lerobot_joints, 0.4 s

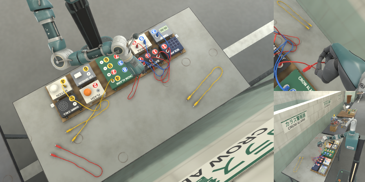R joints 53 14 -58 98 28 -86 43, 568 84 184, 0 0 -100, 95 32 0, 0, tips 18 38 106, 20 51 108, 7 45 62, -10 43 56, -22 42 51. Torso joints 792. Base. Camera 876 -108 1187, -20 12 -97, 52 86 0
{"j1.pos": 53.4, "j2.pos": 13.8, "j3.pos": -57.8, "j4.pos": 97.5, "j5.pos": 28.3, "j6.pos": -86.1, "j7.pos": 43.0, "grip.pos": 0, "thumb_x.pos": 18.1, "thumb_y.pos": 37.7, "thumb_z.pos": 106.3, "index_x.pos": 19.8, "index_y.pos": 50.7, "index_z.pos": 107.9, "middle_x.pos": 6.5, "middle_y.pos": 45.1, "middle_z.pos": 62.5, "ring_x.pos": -9.8, "ring_y.pos": 42.7, "ring_z.pos": 56.0, "little_x.pos": -21.8, "little_y.pos": 41.8, "little_z.pos": 51.0, "t1.pos": 791.8, "forward.pos": 0.0, "left.pos": 0.0, "turn_left.pos": 0.0}

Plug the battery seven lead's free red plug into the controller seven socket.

{"j1.pos": 52.3, "j2.pos": 13.5, "j3.pos": -58.4, "j4.pos": 83.1, "j5.pos": 24.8, "j6.pos": -75.2, "j7.pos": 42.4, "grip.pos": 0, "thumb_x.pos": 19.3, "thumb_y.pos": 49.1, "thumb_z.pos": 99.4, "index_x.pos": 22.1, "index_y.pos": 40.0, "index_z.pos": 100.1, "middle_x.pos": 6.5, "middle_y.pos": 44.9, "middle_z.pos": 63.1, "ring_x.pos": -9.9, "ring_y.pos": 42.9, "ring_z.pos": 55.8, "little_x.pos": -21.3, "little_y.pos": 41.5, "little_z.pos": 51.0, "t1.pos": 791.0, "forward.pos": 0.0, "left.pos": 0.0, "turn_left.pos": 0.0}
